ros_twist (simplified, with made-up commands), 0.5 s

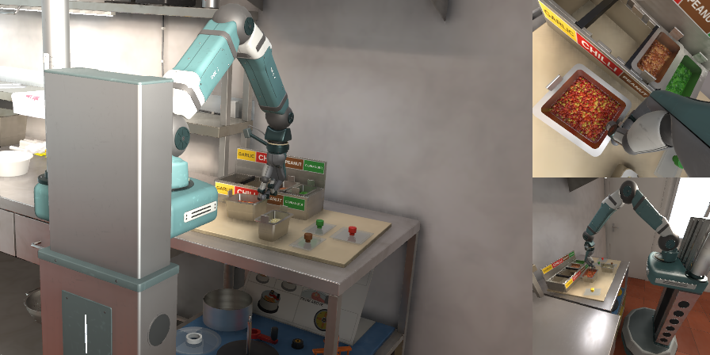R 543 24 886, -60 2 -80, 80 -3 -60, 0, tips 34 57 116, 18 46 118, 5 40 64. Base. Camera -958 -843 1395, 84 48 -25, 51 -86 5

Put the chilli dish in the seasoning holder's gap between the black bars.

twist: {linear: {x: -0.013, y: 0.036, z: 0.117}, angular: {x: 0.00, y: 0.02, z: -0.94}}
gripper: {position: 0.000}
thumb: {thumb_x: 0.000, thumb_y: 0.000, thumb_z: 0.000}
index: {index_x: 0.000, index_y: 0.000, index_z: 0.000}
middle: {middle_x: 0.000, middle_y: 0.000, middle_z: 0.000}
cmd_vel: {linear: {x: 0.000, y: 0.000}, angular: {z: 0.000}}
